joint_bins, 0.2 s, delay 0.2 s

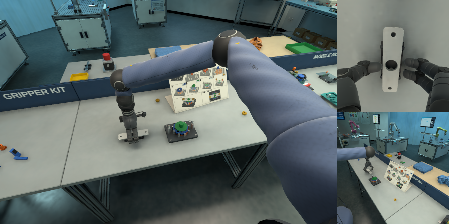R joints 89 15 -108 95 -71 -3 -11, 730 42 22, 0 1 -100, -100 -1 0, 48, tips 0 -36 159, 15 35 161, -15 35 160. Torso joints 793. Base. Head -13 44. Camera 138 -22 752, 70 -16 -70, -23 -97 0

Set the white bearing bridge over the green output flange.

128 128 128 128 128 128 128 58 128 132 128 128 126 128 128 126 128 128 128 128 128 128 128
